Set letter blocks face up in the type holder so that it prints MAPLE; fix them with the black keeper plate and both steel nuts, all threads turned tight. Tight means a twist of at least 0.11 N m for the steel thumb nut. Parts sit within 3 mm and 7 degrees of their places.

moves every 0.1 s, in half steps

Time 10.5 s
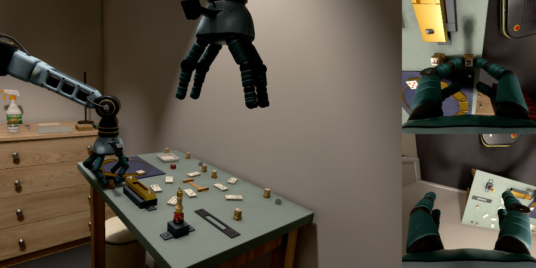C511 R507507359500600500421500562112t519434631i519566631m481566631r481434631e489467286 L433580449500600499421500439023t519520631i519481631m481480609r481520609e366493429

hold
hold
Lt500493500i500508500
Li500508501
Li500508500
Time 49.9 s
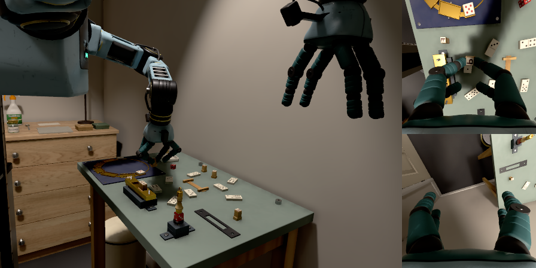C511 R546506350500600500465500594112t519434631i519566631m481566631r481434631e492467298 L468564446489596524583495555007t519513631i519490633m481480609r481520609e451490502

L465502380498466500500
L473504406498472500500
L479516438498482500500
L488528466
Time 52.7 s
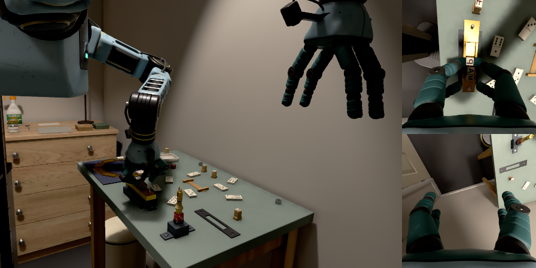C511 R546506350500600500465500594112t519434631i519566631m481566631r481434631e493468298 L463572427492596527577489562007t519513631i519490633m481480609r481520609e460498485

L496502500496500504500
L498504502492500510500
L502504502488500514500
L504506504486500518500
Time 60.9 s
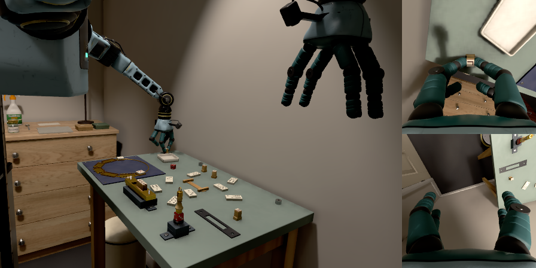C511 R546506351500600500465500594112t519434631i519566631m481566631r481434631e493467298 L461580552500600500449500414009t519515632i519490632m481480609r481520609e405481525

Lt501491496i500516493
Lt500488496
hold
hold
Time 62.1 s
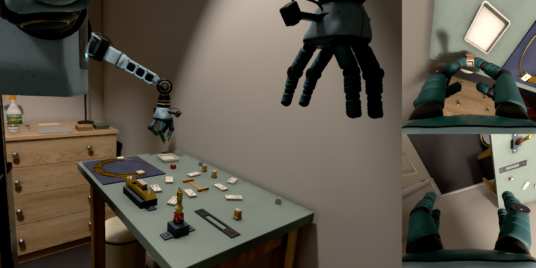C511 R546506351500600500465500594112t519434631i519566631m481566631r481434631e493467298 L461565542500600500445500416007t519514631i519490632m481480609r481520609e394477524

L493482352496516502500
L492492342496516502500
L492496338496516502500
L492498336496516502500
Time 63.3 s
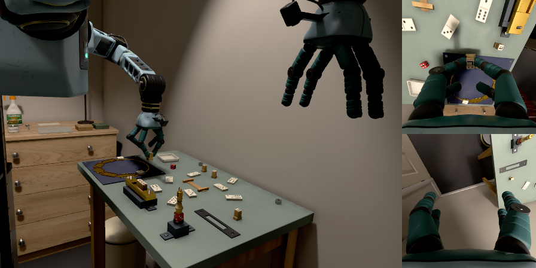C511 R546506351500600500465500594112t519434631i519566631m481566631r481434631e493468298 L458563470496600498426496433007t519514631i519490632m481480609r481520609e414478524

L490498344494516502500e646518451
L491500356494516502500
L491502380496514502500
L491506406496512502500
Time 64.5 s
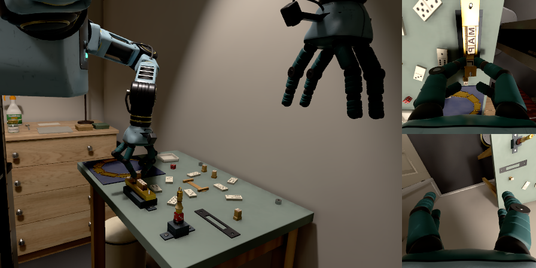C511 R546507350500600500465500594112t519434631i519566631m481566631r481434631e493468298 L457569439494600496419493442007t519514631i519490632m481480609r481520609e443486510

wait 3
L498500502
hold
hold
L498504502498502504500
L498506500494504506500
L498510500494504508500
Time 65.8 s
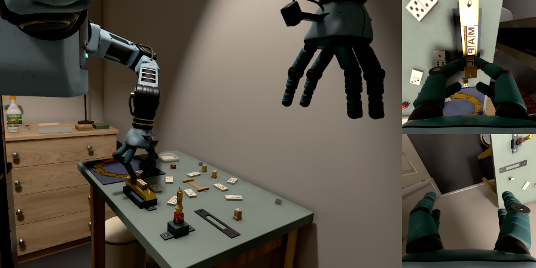C511 R546507350500600500465500594112t519434631i519566631m481566631r481434631e493468298 L457571439490599494418488444007t519514631i519490632m481480609r481520609e443487510

L500502504500500498500
L498502502504500494500
L496504500508500490500
L494506496512500486500
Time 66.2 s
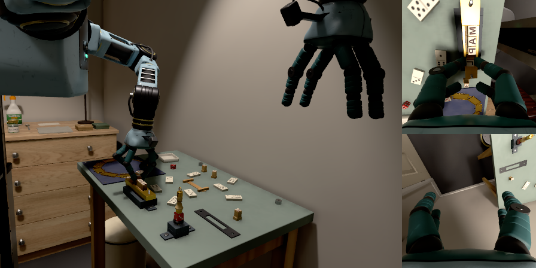C511 R546506350500600500465500594112t519434631i519566631m481566631r481434631e493468298 L457571439492600495418491444007t519514631i519490632m481480609r481520609e443487510

L494506494514500482500
L496506492514500482500
L496504492512500482500
L498502494
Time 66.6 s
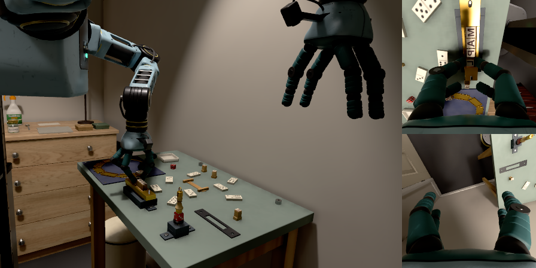C511 R546507350500600500465500594112t519434631i519566631m481566631r481434631e493468298 L457572439500600501417501444007t519514631i519490632m481480609r481520609e446488507

L498502496
L498500496502500496500
L498500498
hold
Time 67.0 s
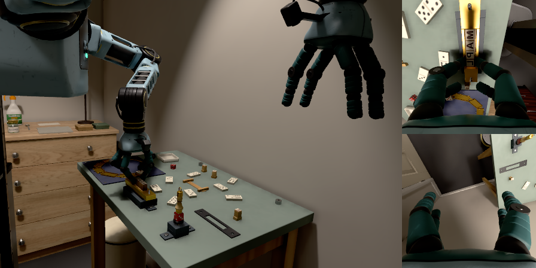C511 R546507350500600500465500594112t519434631i519566631m481566631r481434631e493468298 L457572438504600504418506444007t519514631i519490632m481480609r481520609e447489506

hold
Lt500507500i500491500
Lt500512500i500493499
Lt500516499i500493499
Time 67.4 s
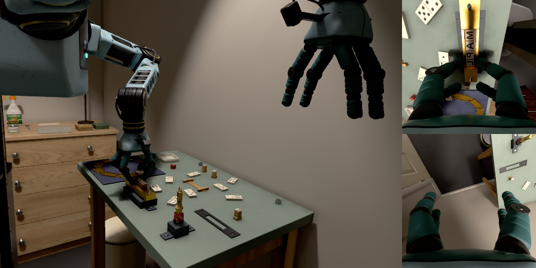C511 R546507350500600500465500594112t519434631i519566631m481566631r481434631e493468298 L457572438504600504418506444020t519522631i519485632m481480609r481520609e447489506

Lt500507500i500492499
Lt500497500i500495500
Lt500493500i500498500
hold
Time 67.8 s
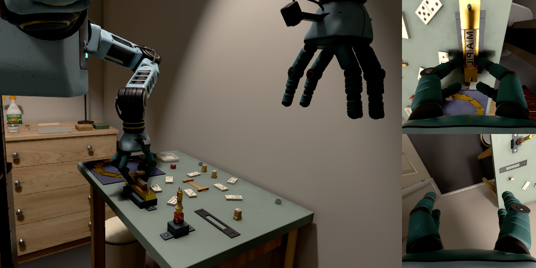C511 R546507350500600500465500594112t519434631i519566631m481566631r481434631e493468298 L457572438504600504418506444026t519522631i519480631m481480609r481520609e447489506

Lt499497500
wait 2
L498490502
L498478500
L506462498
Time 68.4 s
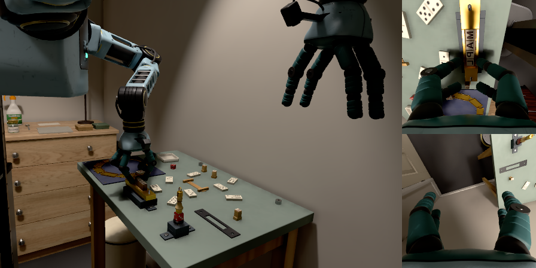C511 R546507350500600500465500594112t519434631i519566631m481566631r481434631e493468298 L457571438504600504418506444023t518520631i519480631m481480609r481520609e447489506

L516454494
L538462488
L562476479498500502500e528480478
L594488469498498502500
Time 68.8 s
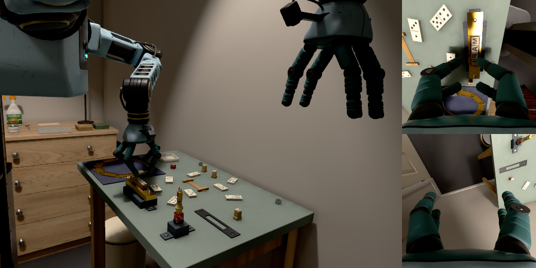C511 R546506350500600500465500594112t519434631i519566631m481566631r481434631e493468298 L461565436504600504418506444023t518520631i519480631m481480609r481520609e449485505

L620494459
L638496453496498502500
L647498447496498502500
L653498446
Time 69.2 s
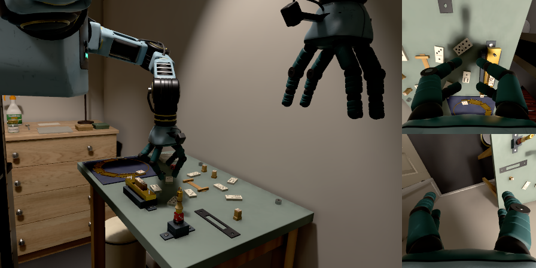C511 R546507350500600500465500594112t519434631i519566631m481566631r481434631e493468298 L478565430502600503418504443023t518520631i519480631m481480609r481520609e457485496

L655498446496496500500
L655496446
L651498448496496498500
L638502453496498498500
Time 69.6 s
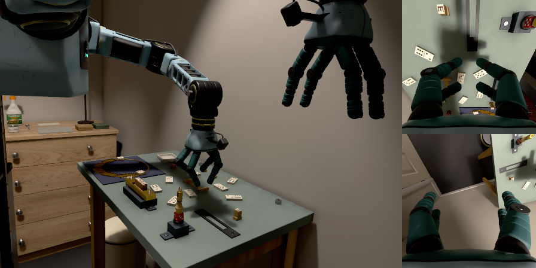C511 R546507350500600500465500594112t519434631i519566631m481566631r481434631e493468298 L505565421500600502419501441023t518520631i519480631m481480609r481520609e465487481

L622508457496498498500
L594522467
L568534477
L540536488
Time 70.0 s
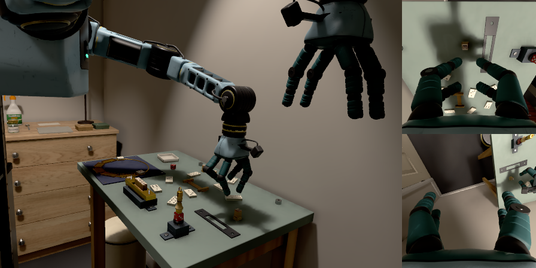C511 R546507350500600500465500594112t519434631i519566631m481566631r481434631e493467298 L522568414499600500420499441023t518520631i519480631m481480609r481520609e469491465

L520532496
L506520500
L500512502500500498500
hold
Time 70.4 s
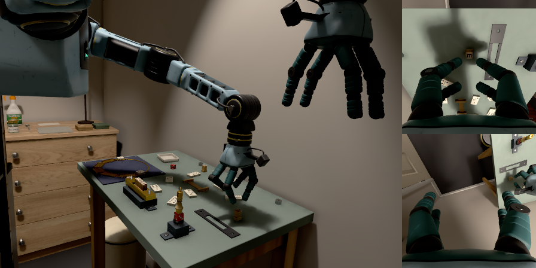C511 R546507350500600500465500594112t519434631i519566631m481566631r481434631e493467298 L525572414500600500420500441023t518520631i519480631m481480609r481520609e468493460

hold
hold
hold
L496504502
L496508502500498500500
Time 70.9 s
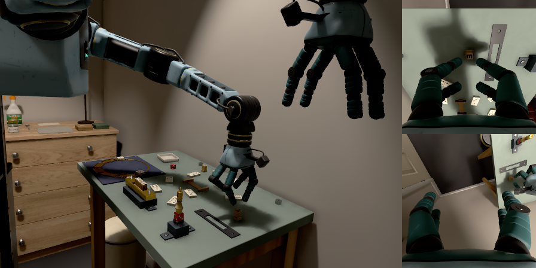C511 R546507350500600500465500594112t519434631i519566631m481566631r481434631e493468298 L525572414500600500420500441023t518520631i519480631m481480609r481520609e468493460

L496518500
L494526498500496500500
L494532498
L496532500
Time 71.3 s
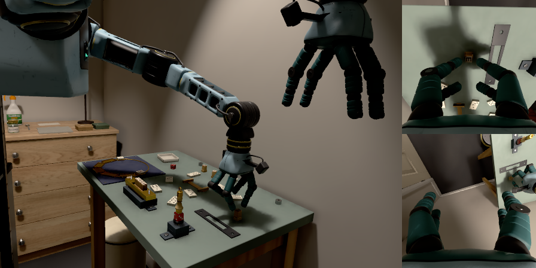C511 R546507350500600500465500594112t519434631i519566631m481566631r481434631e493468298 L525576413500600500420500439023t518520631i519480631m481480609r481520609e468495458

L496528502
L496520502
hold
L498504502
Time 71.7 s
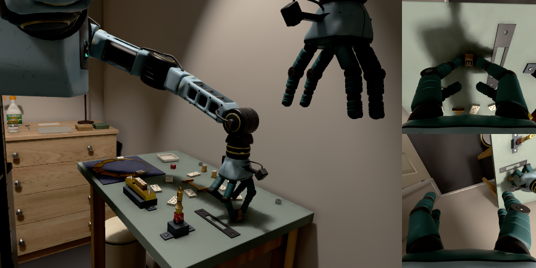C511 R546507350500600500465500594112t519434631i519566631m481566631r481434631e493467298 L525580413500600500421500439023t518520631i519480631m481480609r481520609e467497457

hold
hold
hold
Lt500493500i500507500
Li500509500
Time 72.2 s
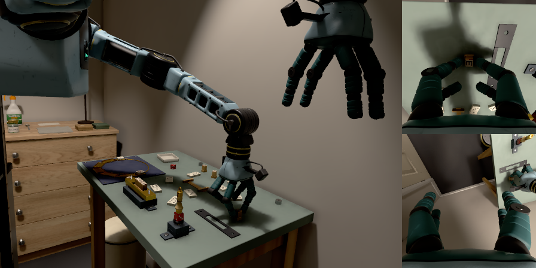C511 R546507350500600500465500594112t519434631i519566631m481566631r481434631e493467298 L525580413500600500421500439017t518517631i519483631m481480609r481520609e467497456

Li500509500
Li500507500
Lt501497500i500508499
Lt501496500i500511498
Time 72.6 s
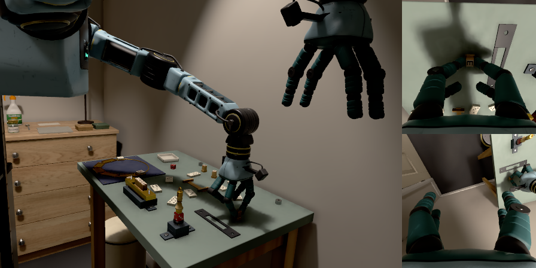C511 R546507350500600500465500594112t519434631i519566631m481566631r481434631e493467298 L525580413500600500421500439009t519514632i519489632m481480609r481520609e467497456

Lt501494499i500512496
Lt501492498i500514495
L496500500t500491497i500515493
Lt499489496
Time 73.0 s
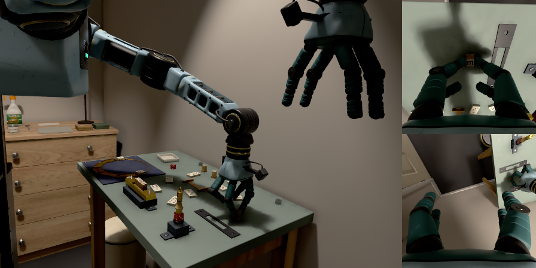C511 R546507350500600500465500594112t519434631i519566631m481566631r481434631e493468298 L525580413500600500421500439008t519514632i519490633m481480609r481520609e467497456

hold
hold
L496488502
L496474502
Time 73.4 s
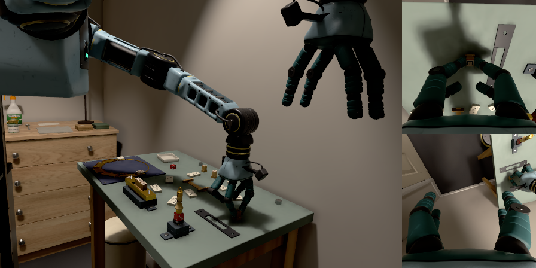C511 R546507350500600500465500594112t519434631i519566631m481566631r481434631e493468298 L525579413500600500421500439008t518513632i519490633m481480609r481520609e467497456

L496448502
L496424502
L496408502
L496406502
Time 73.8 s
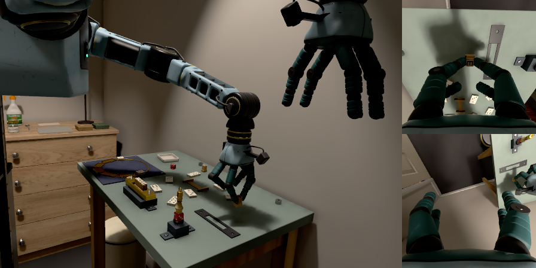C511 R546507350500600500465500594112t519434631i519566631m481566631r481434631e493468298 L525568413500600500421500439008t518513632i519490633m481480609r481520609e469492461

L498424502
L498446500
hold
hold
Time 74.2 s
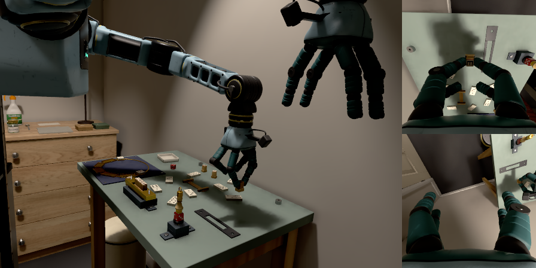C511 R546507350500600500465500594112t519434631i519566631m481566631r481434631e493468298 L525560413500600500421500439008t518513632i519490633m481480609r481520609e469487464

L496494502
hold
hold
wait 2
R496488502e502490502 L498488500e500490496
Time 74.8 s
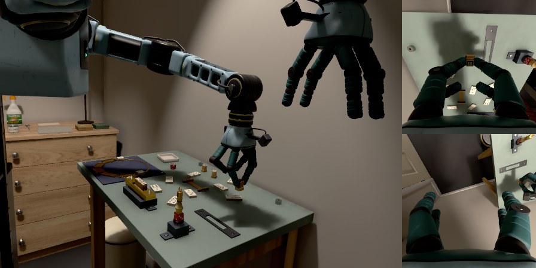C511 R546507350500600500465500594112t519434631i519566631m481566631r481434631e493468298 L525560413500600500421500439008t518513632i519490633m481480609r481520609e469487464

R496472502e502474502 L498472500e500474496
R496452502e502458504 L496452500e500458498
R496436500e504448504 L496438502e500446500
R496434500e504444504 L496434502e500442500
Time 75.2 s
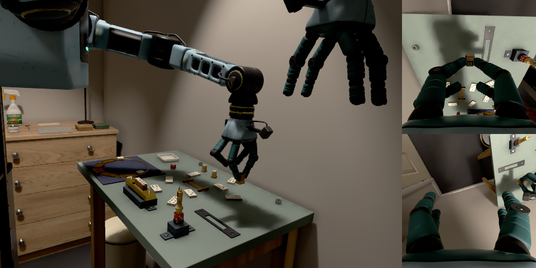C511 R546502350500600500465500594112t519434631i519566631m481566631r481434631e493463298 L525556413500600500421500439008t518513632i519490633m481480609r481520609e470482464

R496438502e504444504 L496438502e500444498
R498446502e502446502 L496446502e500448496
R498460502e502452500 L498460500e498458492
Le498472492
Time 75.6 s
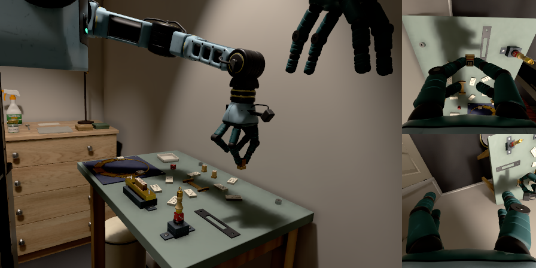C511 R546492351500600500465500594112t519434631i519566631m481566631r481434631e493454298 L525546413500600500421500439008t518513632i519490633m481480609r481520609e470473464

L498490500
hold
L496498502
hold
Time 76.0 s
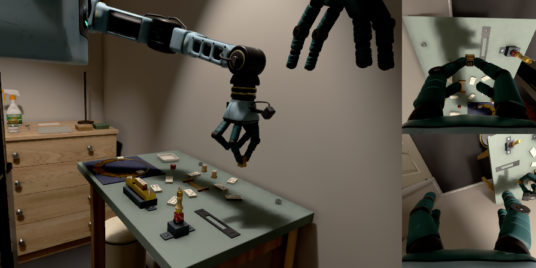C511 R546491350500600500465500594112t519434631i519566631m481566631r481434631e493452298 L525545413500600500421500439008t518513632i519490633m481480609r481520609e469472464

hold
hold
L488498506
L476498510498500500500
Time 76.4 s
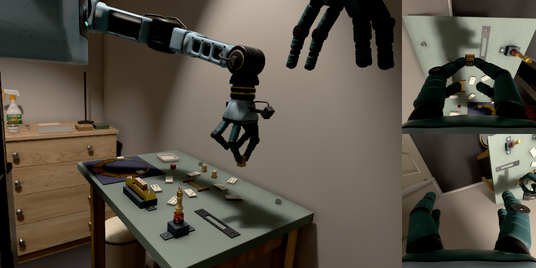C511 R546491350500600500465500594112t519434631i519566631m481566631r481434631e493452298 L524544414500600500421500439008t518513632i519490633m481480609r481520609e469471464

L454500518496500500500
L430500529494500500500
L402506541492500500500
L379512551492502500500
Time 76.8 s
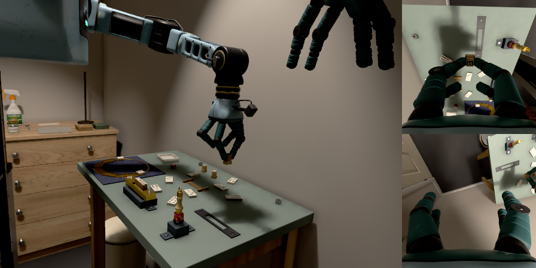C511 R546491350500600500465500594112t519434631i519566631m481566631r481434631e493452298 L514545418501600497421499439008t518513632i519490633m481480609r481520609e467471475

L363522555490502500500
L353530559490502502500
L349540560490502502500
L345546560490502504500
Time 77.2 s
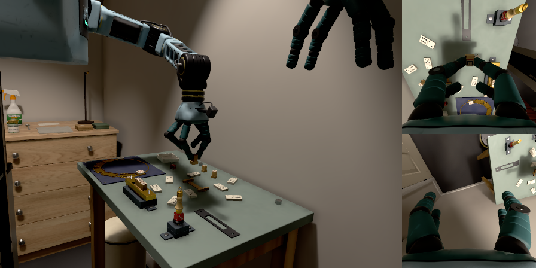C511 R546491351500600500465500594112t519434631i519566631m481566631r481434631e493452298 L493550427502600492420497440008t518513632i519490633m481480609r481520609e459471494

L345552560490502504500
L347554560490500504500
L351554558490500504500
L361554553490502502500
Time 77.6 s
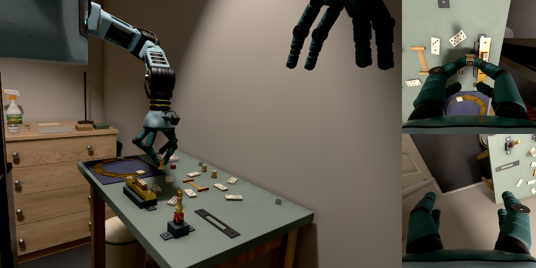C511 R546491350500600500465500594112t519434631i519566631m481566631r481434631e493452298 L473557435501599488420494441008t518513632i519490633m481480609r481520609e445475508

L378552545492502502500
L402550537494502502500
L432544525496500502500
L456538514
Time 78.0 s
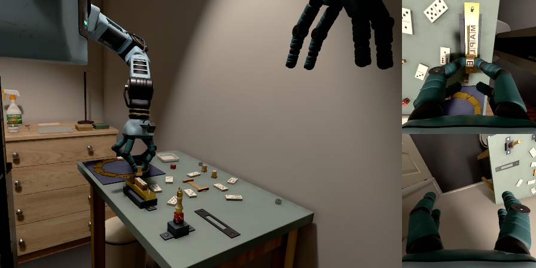C511 R546491351500600500465500594112t519434631i519566631m481566631r481434631e493452298 L456566442500599484419491442008t518513632i519490633m481480609r481520609e433478515

L478528508498500500500
L488520504
hold
hold
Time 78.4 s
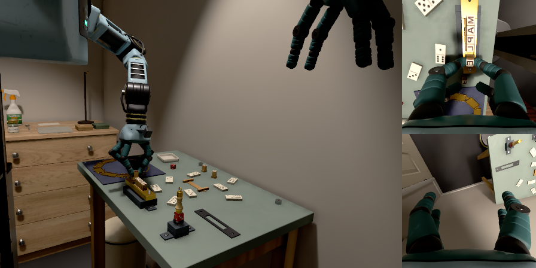C511 R546491351500600500465500594112t519434631i519566631m481566631r481434631e493452298 L454569442500599483419490442008t518513632i519490633m481480609r481520609e431479515

L498502500
hold
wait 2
L500500498496498506500
L502500494492496510500
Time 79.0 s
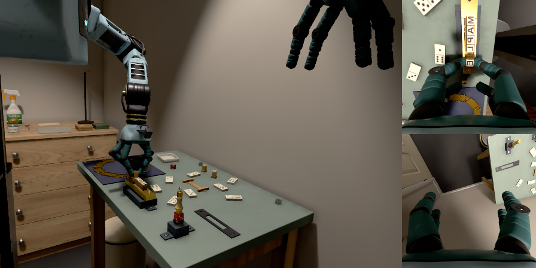C511 R546491351500600500465500594112t519434631i519566631m481566631r481434631e493452298 L454569442499598482420489441008t518513632i519490633m481480609r481520609e431479515

L502502494492496510500
L502504496
L500504498
L500504498
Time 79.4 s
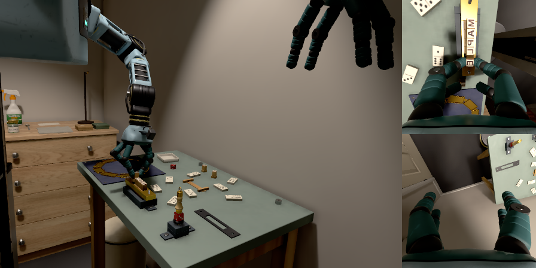C511 R546491351500600500465500594112t519434631i519566631m481566631r481434631e493452298 L454570441496598480421484441008t518513632i519490633m481480609r481520609e432479515

L498506498
L498506500
L498506502
L500504504
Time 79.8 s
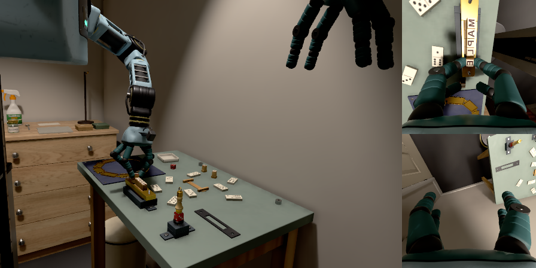C511 R546491351500600500465500594112t519434631i519566631m481566631r481434631e493452298 L454571441495598479421484441008t518513632i519490633m481480609r481520609e432480515

L500502506
L498502506
L496502504504500496500
L496504500510500492500
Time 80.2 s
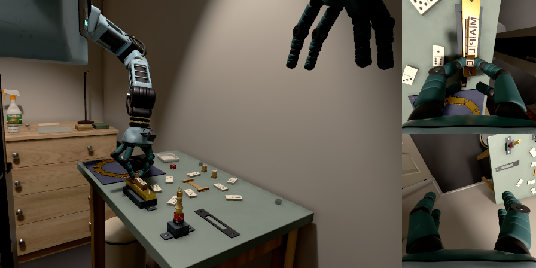C511 R546491351500600500465500594112t519434631i519566631m481566631r481434631e493452298 L454571442496598480421485441007t518513632i519490633m481480609r481520609e432480515

L494504496516500492500
L496504494520500492500e532510480
L498504492524500494500
L498502492526500494500
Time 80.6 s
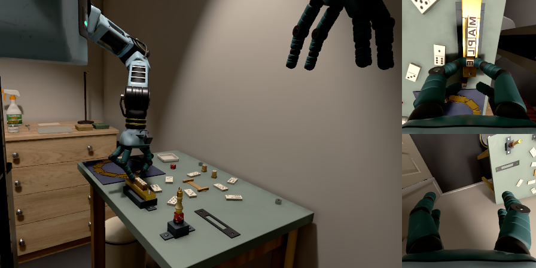C511 R546491351500600500465500594112t519434631i519566631m481566631r481434631e493452298 L454572441500600491421494440008t518513632i519490633m481480609r481520609e435482512

L498502492522500496500
L498500494516500496500
hold
hold
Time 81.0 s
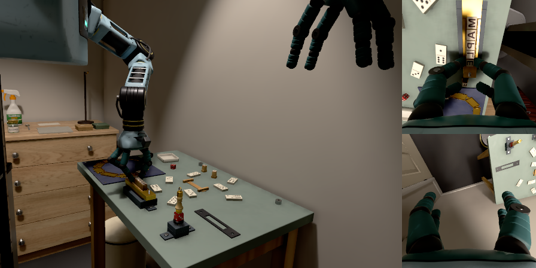C511 R546491350500600500465500594112t519434631i519566631m481566631r481434631e493452298 L454572440502600499420501439008t518513632i519490633m481480609r481520609e440484508

L496500500
hold
hold
Lt500508500i500492500
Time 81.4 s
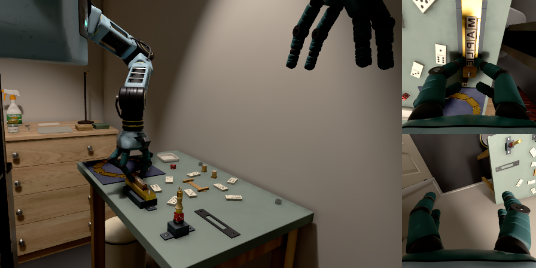C511 R546491351500600500465500594112t519434631i519566631m481566631r481434631e493452298 L454572440502600499420501439008t518513632i519489633m481480609r481520609e440484508

Lt500514499
Lt500515499i500493499
Lt500508499i500492499
Lt500498500i500496499
